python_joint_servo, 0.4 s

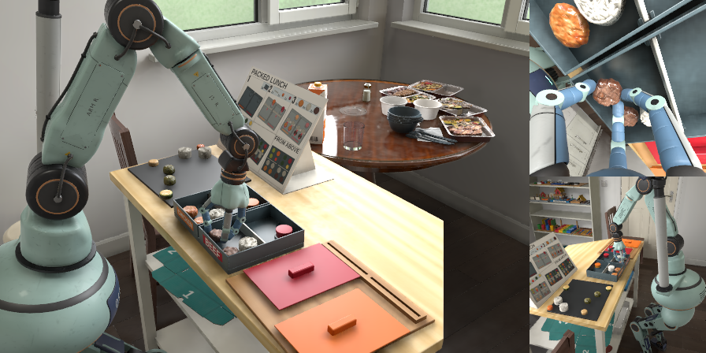R joints -8 15 125 -3 40 48, 310 48 45, -18 -3 -98, 78 -62 -12, 30, tips 0 -43 147, 11 7 148, -11 7 147. Torso joints 205. Base. Camera 196 -1033 752, 18 88 -45, 98 -20 0
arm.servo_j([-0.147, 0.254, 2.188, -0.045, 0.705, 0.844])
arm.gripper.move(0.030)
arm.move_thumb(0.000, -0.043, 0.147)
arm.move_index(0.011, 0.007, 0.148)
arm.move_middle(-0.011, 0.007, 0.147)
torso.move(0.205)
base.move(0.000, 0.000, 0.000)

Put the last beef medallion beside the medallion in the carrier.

arm.servo_j([-0.146, 0.276, 2.190, -0.046, 0.680, 0.845])
arm.gripper.move(0.015)
arm.move_thumb(0.000, -0.034, 0.145)
arm.move_index(0.004, 0.002, 0.144)
arm.move_middle(-0.003, 0.002, 0.143)
